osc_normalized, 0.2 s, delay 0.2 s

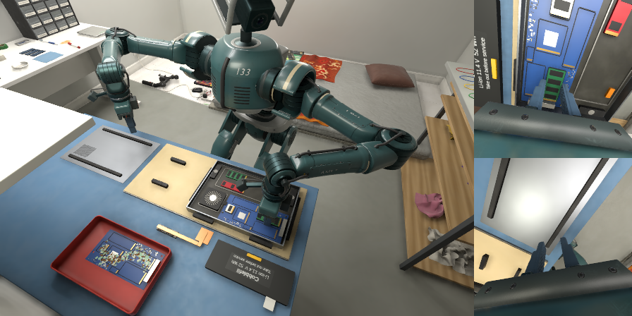R 400 -238 91, 1 0 -100, -51 -86 -1, 30. L 367 351 36, 0 1 -100, -97 -26 -1, 29. Base. Camera 688 481 637, -54 -42 -73, -62 78 0

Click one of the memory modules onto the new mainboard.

[0.000, 0.000, 0.000, 0.000, 0.000, 0.000, 0.45, -0.003, 0.001, 0.010, 0.000, 0.000, 0.000, 0.20, 0.000, 0.000, 0.000]
